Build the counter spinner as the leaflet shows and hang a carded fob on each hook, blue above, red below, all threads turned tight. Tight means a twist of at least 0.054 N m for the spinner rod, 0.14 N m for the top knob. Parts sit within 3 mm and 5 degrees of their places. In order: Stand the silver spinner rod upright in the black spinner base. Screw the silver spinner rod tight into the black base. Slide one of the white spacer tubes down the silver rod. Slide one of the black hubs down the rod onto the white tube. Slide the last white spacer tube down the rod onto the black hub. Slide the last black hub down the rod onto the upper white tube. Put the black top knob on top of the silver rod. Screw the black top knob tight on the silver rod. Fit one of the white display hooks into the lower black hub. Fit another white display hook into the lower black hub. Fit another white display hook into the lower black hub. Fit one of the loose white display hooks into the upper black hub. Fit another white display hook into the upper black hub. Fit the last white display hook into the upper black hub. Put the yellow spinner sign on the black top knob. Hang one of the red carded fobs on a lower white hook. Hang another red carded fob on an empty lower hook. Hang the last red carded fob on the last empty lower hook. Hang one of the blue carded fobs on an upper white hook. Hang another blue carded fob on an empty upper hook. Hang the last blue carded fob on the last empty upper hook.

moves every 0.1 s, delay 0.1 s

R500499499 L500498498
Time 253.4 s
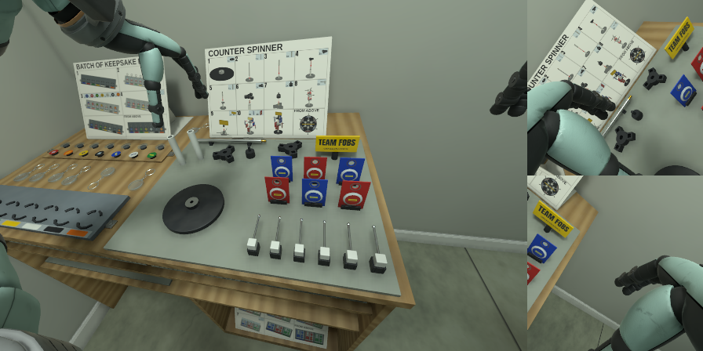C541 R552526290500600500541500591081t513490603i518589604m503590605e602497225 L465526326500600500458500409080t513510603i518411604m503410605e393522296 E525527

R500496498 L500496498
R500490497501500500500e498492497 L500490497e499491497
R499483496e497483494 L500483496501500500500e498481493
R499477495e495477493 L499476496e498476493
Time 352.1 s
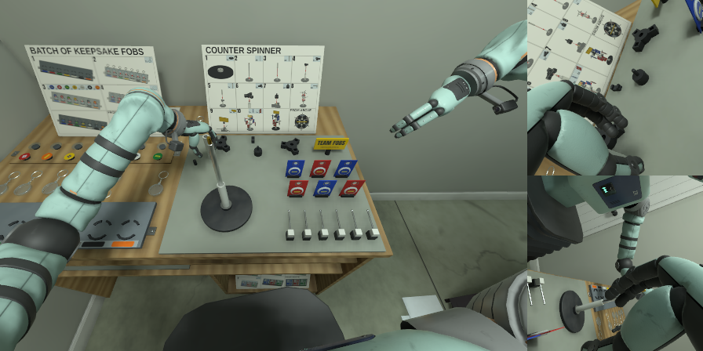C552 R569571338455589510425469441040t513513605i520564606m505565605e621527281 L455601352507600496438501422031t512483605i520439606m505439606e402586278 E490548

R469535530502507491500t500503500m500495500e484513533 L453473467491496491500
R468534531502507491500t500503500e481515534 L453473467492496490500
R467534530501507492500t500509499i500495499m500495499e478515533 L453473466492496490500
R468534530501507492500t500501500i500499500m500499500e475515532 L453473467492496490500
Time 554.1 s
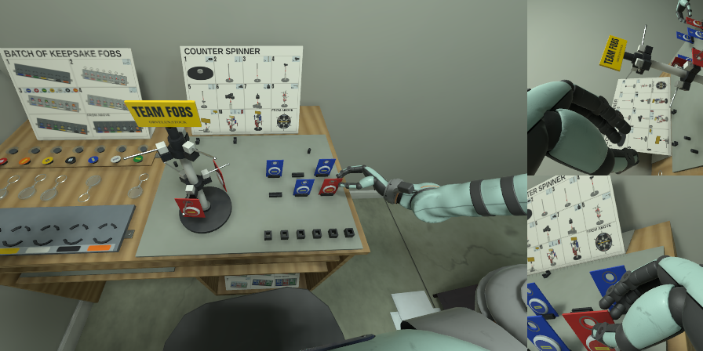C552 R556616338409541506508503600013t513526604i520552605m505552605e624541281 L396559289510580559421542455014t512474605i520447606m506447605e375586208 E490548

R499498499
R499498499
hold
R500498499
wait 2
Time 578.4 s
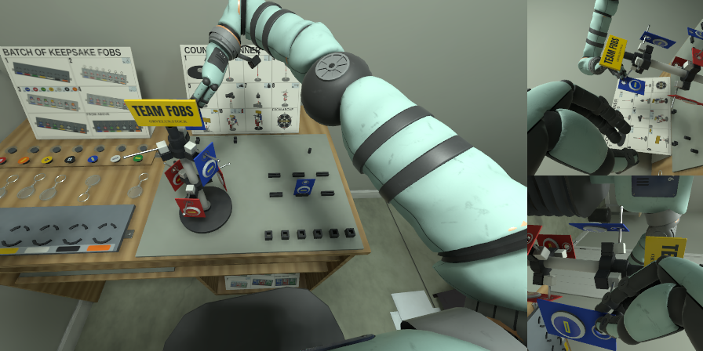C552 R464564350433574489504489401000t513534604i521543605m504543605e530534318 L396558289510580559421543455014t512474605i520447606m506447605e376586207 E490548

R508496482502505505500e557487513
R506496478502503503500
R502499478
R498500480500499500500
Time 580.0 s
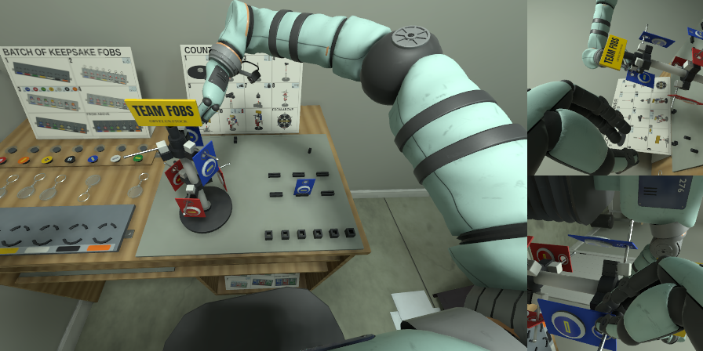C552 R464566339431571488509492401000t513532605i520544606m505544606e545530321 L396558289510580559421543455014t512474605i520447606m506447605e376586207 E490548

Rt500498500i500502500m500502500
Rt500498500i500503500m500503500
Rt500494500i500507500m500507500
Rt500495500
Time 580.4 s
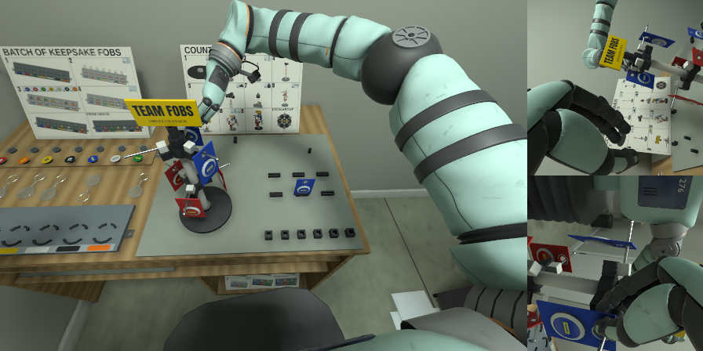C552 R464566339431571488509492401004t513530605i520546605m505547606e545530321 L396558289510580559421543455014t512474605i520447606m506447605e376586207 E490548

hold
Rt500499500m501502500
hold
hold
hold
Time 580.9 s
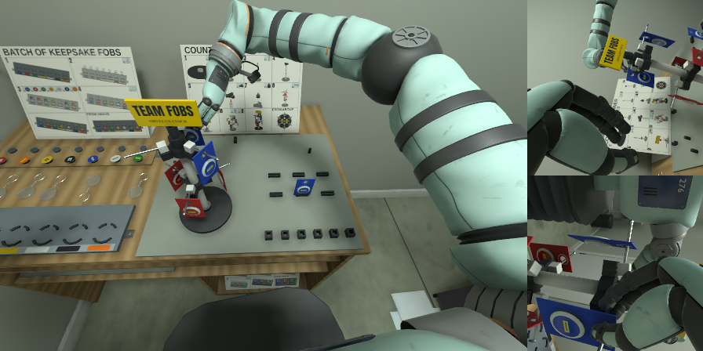C552 R464566339431571488509492401014t513526605i520552605m506553606e545530321 L396558289510580559421543455014t512474605i520447606m506447605e376586207 E490548

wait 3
R504496499
R511488499
R521486499501500499500
R533498498501501496500
R543513498500501493500
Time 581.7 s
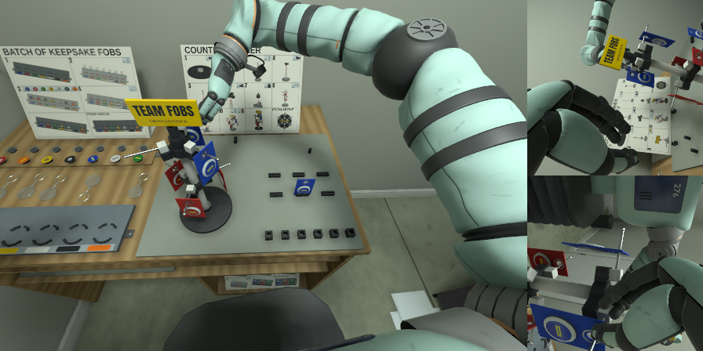C552 R471563339432572489509493401014t513526605i520552605m506553606e554527321 L396558289510580559421543455014t512474605i520447606m506447605e376586207 E490548

R548524498499501492500
R549529498499500491500
R549531497500500490500
R549531497500501489500
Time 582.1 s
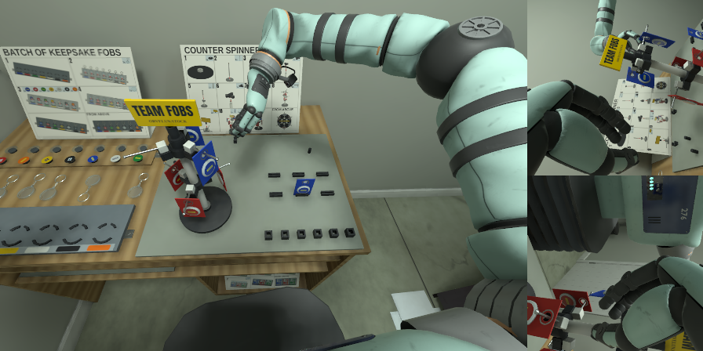C552 R491574339441580489506491401014t513526605i520552605m506553606e569528320 L396558289510580559421543455014t512474605i520447606m506447605e375586207 E490548

R549531497500501489500
R549531497500500490500e522503495
R549531498500500490500e520502494
R549531498500501490500e519503494
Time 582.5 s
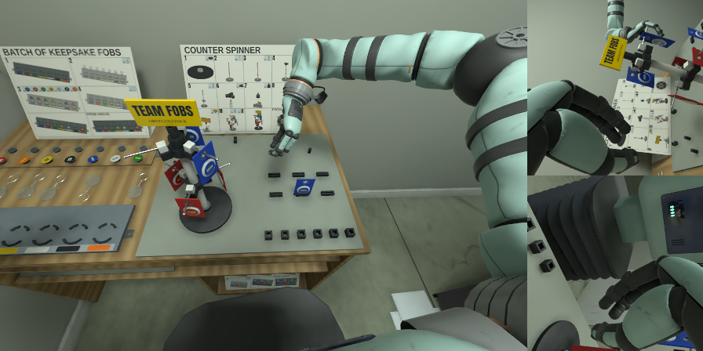C552 R512588338453588490503491400014t513526605i520552605m506553606e581529317 L396558289510580559421543455014t512474605i520447606m506447605e375586207 E490548

R548530498499501490500
R544528498499501491500
R537526498500500492500
R526524498500500493500
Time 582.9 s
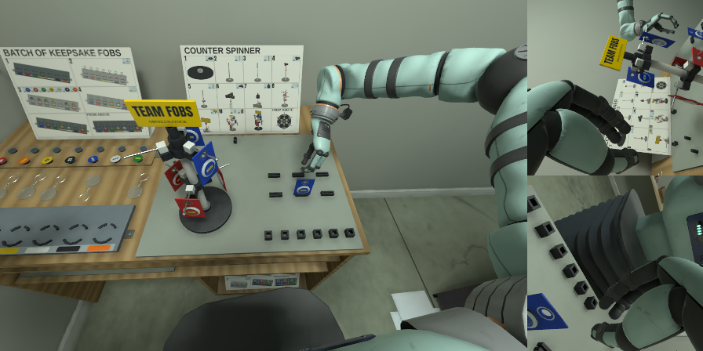C552 R532602337465593490500489401014t513526605i520552605m506553606e587532315 L396558289510580559421543455014t512474605i520447606m506447605e375586207 E490548

R511523498
R500521499
R496517499
R497512499
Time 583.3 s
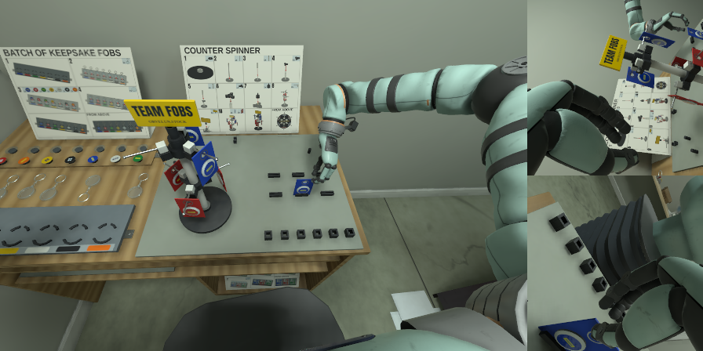C552 R536612337469595490500489401014t513526605i520552605m506553606e586538316 L396558289510580559421543455014t512474605i520447606m506447605e375586207 E490548

R499505499
hold
hold
Rt500503500i500498500m500497500
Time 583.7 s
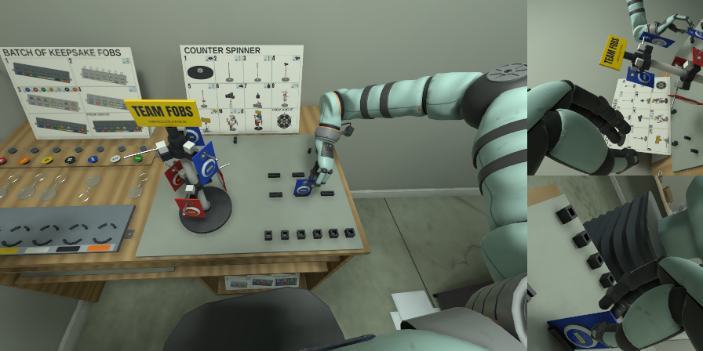C552 R535615337469595490500489401014t513526605i520552605m506553606e586539317 L396558289510580559421543455014t512474605i520447606m506447605e375586207 E490548

Rt500506500i500494500m500494500
Rt500506500
Rt500506500i500494500m500494500
Rt500506500i499494500m500494500
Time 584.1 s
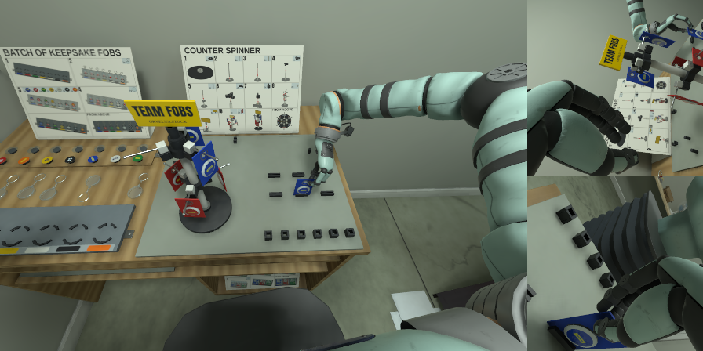C552 R535615337469595490499489401002t513532605i521547606m506547606e586538317 L396558289510580559421543455014t512474605i520447606m506447605e375586207 E490548

R500491498t500503499i499497499m500498499
R498482495t501507497i499497498m499497497
R490479484500502500500t501512495i499495497m499495496
R480480470500505500500t502515494i499496497m499494496
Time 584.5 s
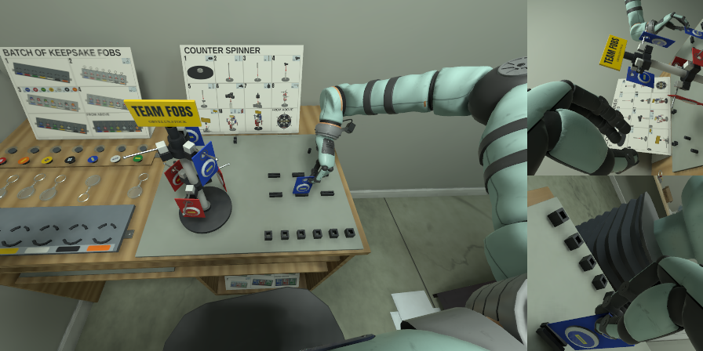C552 R533609334469595491498490401000t512533605i520542606m505545605e588535315 L396558289510580559421543455014t512474605i520447606m506447605e375586207 E490548

R472479461500507500500i499497498
R469478458500507500500t502515494i499495497m500493497
R467477459500508501500t502514495e502488497
R464476461499508501500i498493497e496488498
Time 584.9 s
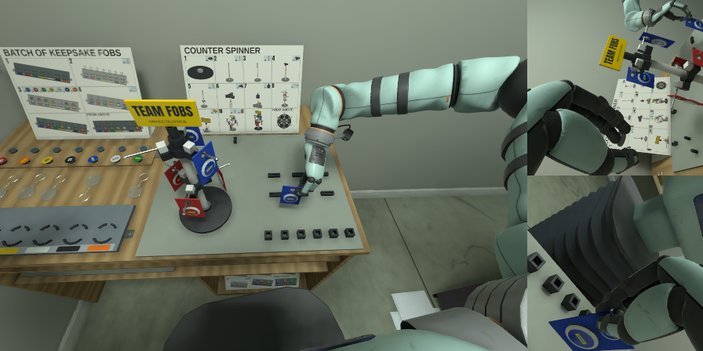C552 R520600317469595495487491401000t513535604i521544605m506545605e591530313 L396559289510580559421543455014t512474605i520447606m506447605e375586207 E490548

R461475464499509501500e490488502
R459475467499509501500
R457473470499510501500
R456473473499511501500
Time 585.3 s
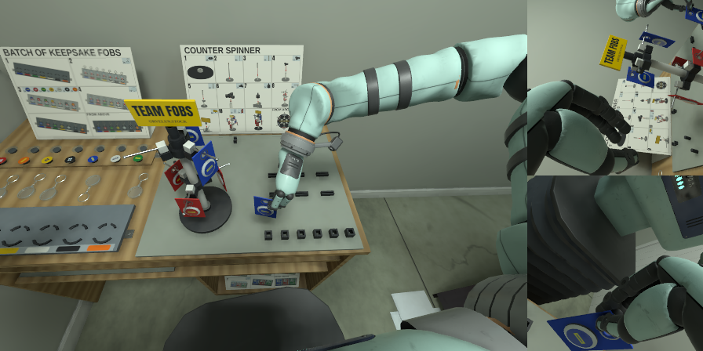C552 R502589303469595499474490404000t513535604i520544605m506545605e585523314 L396558289510580559421543455014t512474605i520447606m506447605e375586207 E490548

R455472476500512502500
R454472479500513502500
R453471482499514502500
R452471485499515502500
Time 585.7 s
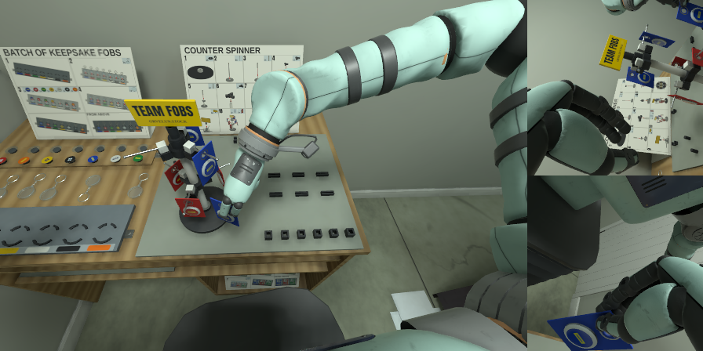C552 R481578294469595505456490411000t513535604i520544605m506545605e572515316 L396558289510580559421543455014t512474605i520447606m506447605e375586207 E490548

R451473488500517501500
R449475492500519501500
R448478499500520502500
R448482508500520502500
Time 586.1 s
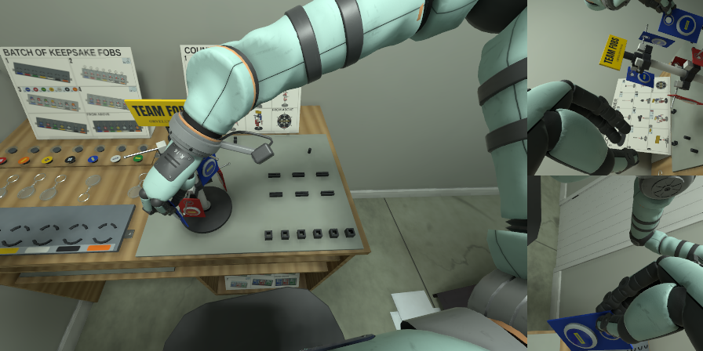C552 R459568292471595513433490426000t513535604i520544605m506545605e553502311 L396558289510580559421543455014t512474605i520447606m506447605e376586207 E490548

R454486518500520502500
R462489527501519502500
R474491528501516502500
R486494523501512501500
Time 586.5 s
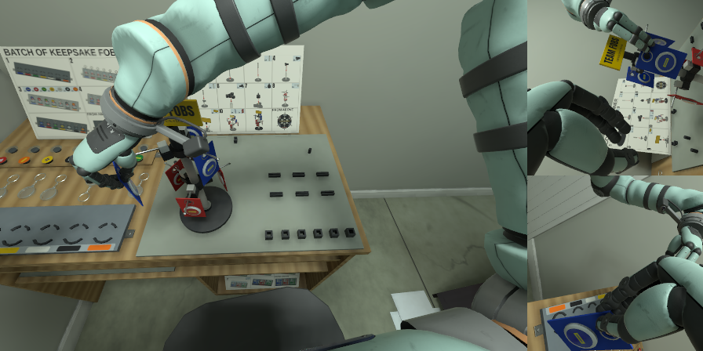C552 R442563302475595520416489446000t513535604i520544605m506545605e539497305 L396558289510580559421543455014t512474605i520447606m506447605e376586208 E490548

R495496514501507501500
hold
R501498500
hold
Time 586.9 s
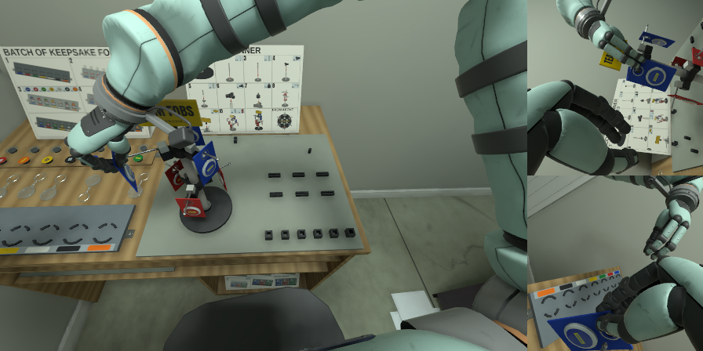C552 R440562306476594522413489452000t513535604i520544605m506545605e538496304 L396558289510580559421543455014t512474605i520447606m506447605e376586207 E490548

hold
R506500503501498500500
R512502507501496500500
R517502510500496500500
R519501511
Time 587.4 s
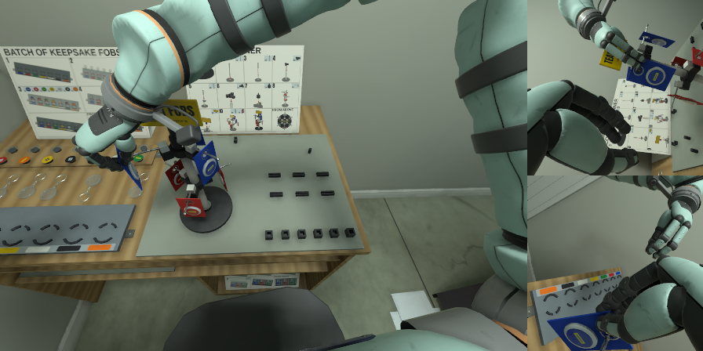C552 R443563308475594522415489448000t513535604i520544605m506545605e542498307 L396558289510580559421543455014t512474605i520447606m506447605e376586208 E490548

R516503508
R510505504
R505504501
hold
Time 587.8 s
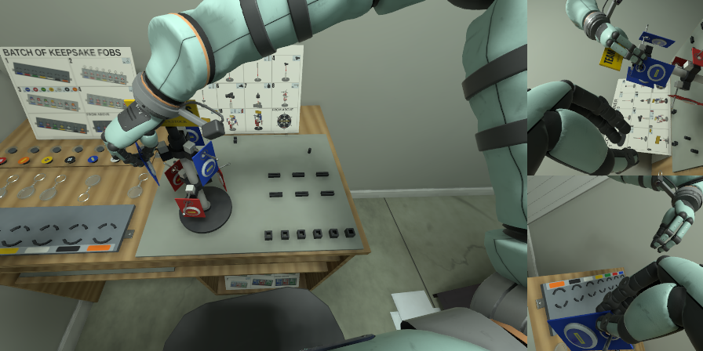C552 R448566312475594522416489448000t513535604i520544605m506545605e546500309 L396558289510580559421543455014t512474605i520447606m506447605e375586207 E490548

hold
hold
hold
R502498499
R502498499t500513495i499494498
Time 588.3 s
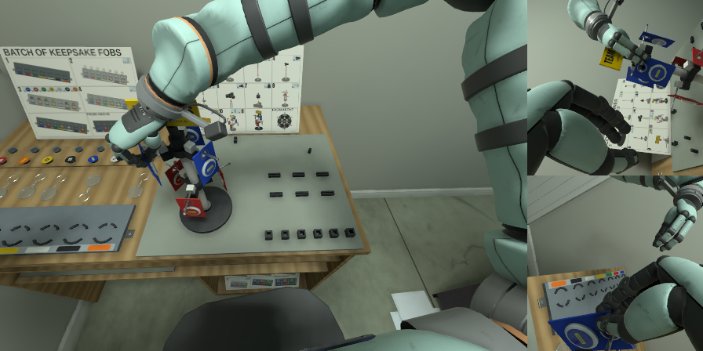C552 R449566312475594522416489448000t513535604i520544605m506545605e546500309 L396558289510580559421543455014t512474605i520447606m506447605e376586207 E490548

R502498499
R502498499
hold
hold
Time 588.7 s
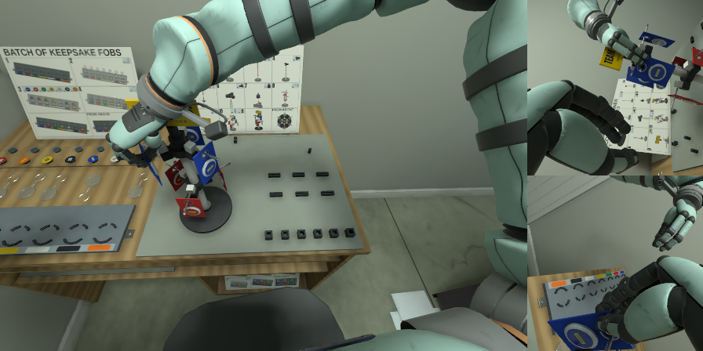C552 R449566312475594522416489448000t513535604i520544606m506545605e546500309 L396558289510580559421543455014t512474605i520447606m506447605e376586207 E490548

Rt500508497i499496498m499495498
Rt500501500i500499500m500499500
Rt500499500i500501500m500501500
Rt500499500i500502500m500502500
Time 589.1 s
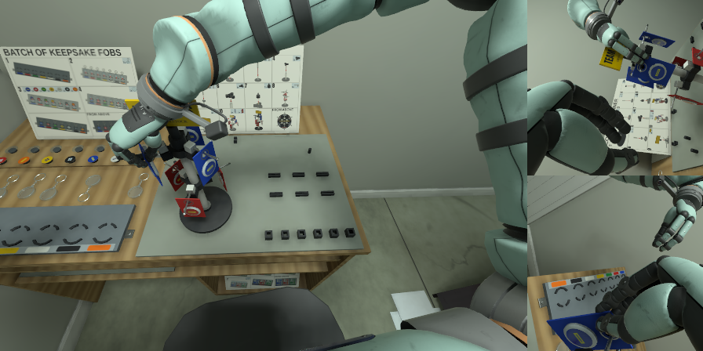C552 R449566312475594522416489448000t513534605i521545606m506545606e546500309 L396558289510580559421543455014t512474605i520447606m506447605e376586207 E490548

Rt500498500i500502500
Rt500498500i500503500m500503500
Rt500493500i500507500m500506500
Rt500495500
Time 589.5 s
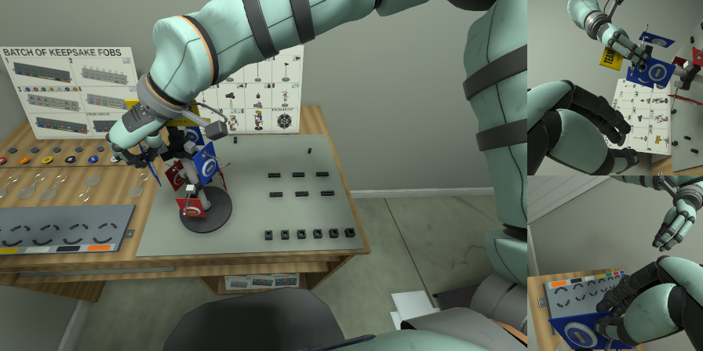C552 R449566312475594522416489448004t513531605i520547606m506548605e546500309 L396558289510580559421543455014t512474605i520447606m506447605e376586207 E490548

Rt500496500
Ri500501500m499501500
hold
hold
hold
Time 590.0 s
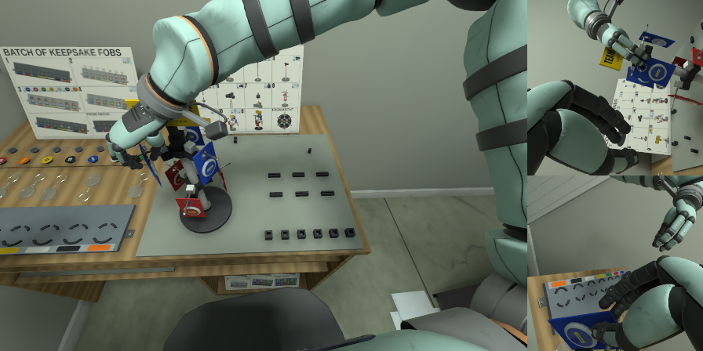C552 R449566312475594522416489448013t513527605i520552606m505553606e546500309 L396558289510580559421543455014t512474605i520447606m506447605e376586207 E490548

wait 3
R502495498
R504485495
R510478494499501499500
R522477494495503497500
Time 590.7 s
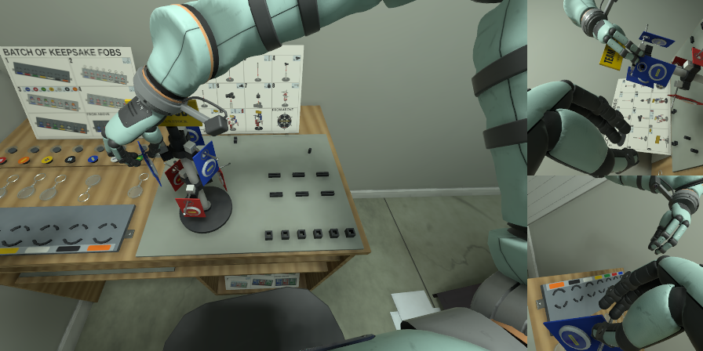C552 R451560310475595521415490448013t513527605i520552606m505553606e549497307 L396558289510580559421543455014t512474605i520447606m506447605e376586207 E490548

R535481495490506494500
R547485497487509491500
R554489499484510490500
R555491499483510490500
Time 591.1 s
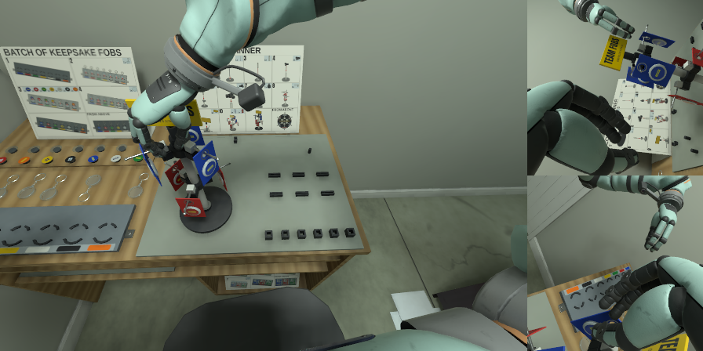C552 R469554309488599506408491461013t513527605i520552606m505552606e564492303 L396558289510580559421543455014t512474605i520447606m506447605e376586208 E490548

R555495499482510490500
R556498498482510491500
R556501498482511491500
R556504499481511492500
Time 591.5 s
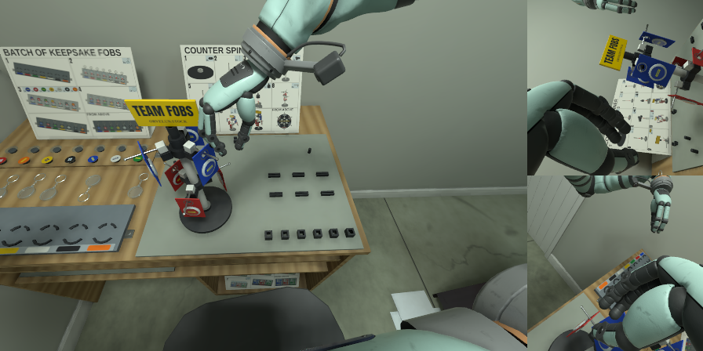C552 R493554308499598480403495478013t513527605i520552606m505552606e582494299 L396558289510580559421543455014t512474605i520447606m506447605e375586207 E490548

R555507499482510493500
R552509499483509494500
R545508499485508495500
R533506499488505496500
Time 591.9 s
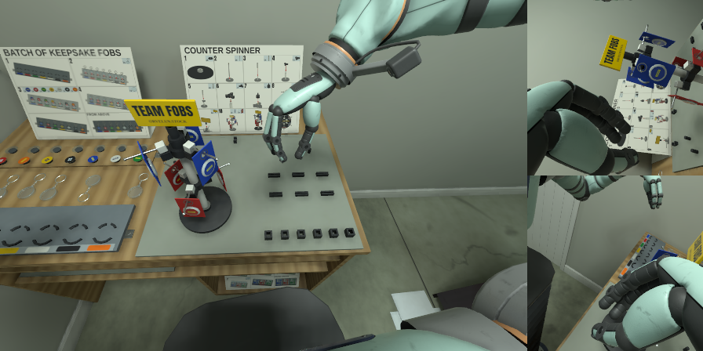C552 R515557307501590457400498493013t513527605i520552606m505552606e598500293 L396558289510580559421543455014t512474605i520447606m506447605e375586207 E490548

R521504499492503497500
R510502499
hold
R501499499500500500500
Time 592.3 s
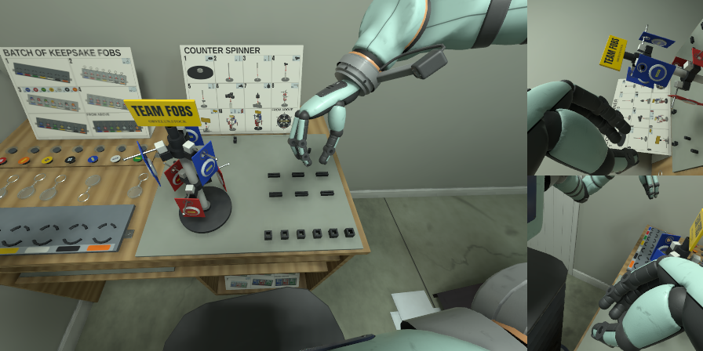C552 R521558306502587450400500496013t513527605i520552606m505552606e601502292 L396558289510580559421543455014t512474605i520447606m506447605e375586207 E490548

hold
Rt500496500i500503500m500503500 Lt501504500i500496500m500496500
Rt500491500i500509500m500509500 Lt501509500i500490500m500490500
Rt500486500i500514500m500514500 Lt500515500i500485500m500485500
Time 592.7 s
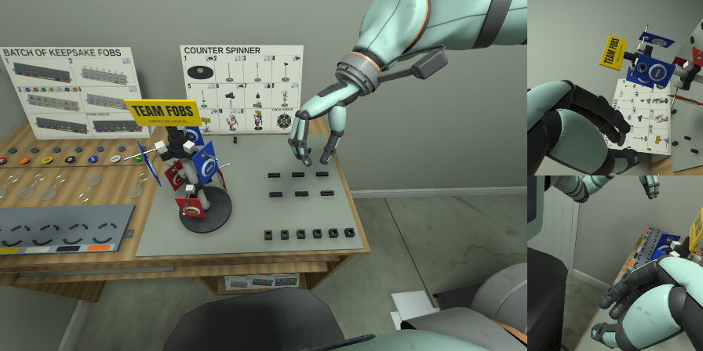C552 R521558306502587450400500496019t512523605i520555606m505555606e601503292 L396558289510580559421543455021t513478605i520444606m506444605e375586207 E490548

Rt500485500i500515500m500515500 Lt500514500i500486500m500486500
hold
hold
hold
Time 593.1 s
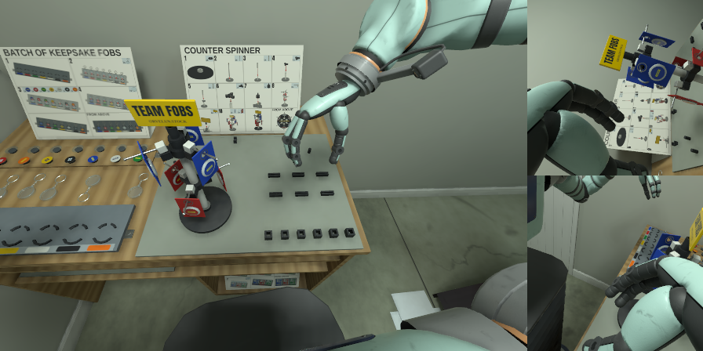C552 R521558306502587450400500496048t512509605i520570606m505570606e601502292 L396558289510580559421543455048t513491605i520430606m506430605e375586207 E490548

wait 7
R500499499
hold
hold
R501499499
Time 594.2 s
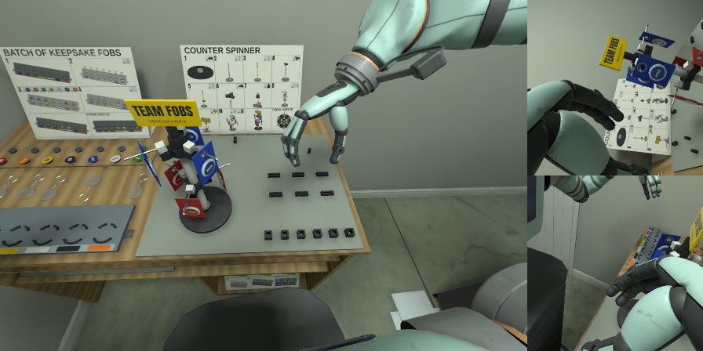C552 R520558306502587450400500496049t512509605i520570606m505570606e601502292 L396558289510580559421543455049t513491605i520430606m506430605e375586207 E490548

hold
hold
hold
hold
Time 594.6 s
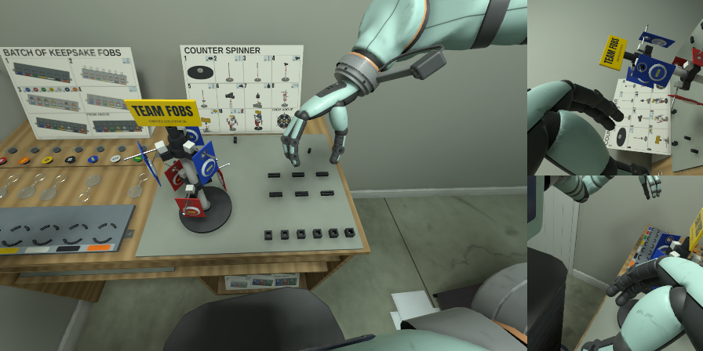C552 R520558306502587450400500496049t512509605i520570606m505570606e601502292 L396558289510580559421543455049t513491605i520430606m506430605e375586207 E490548

hold
hold
hold
hold
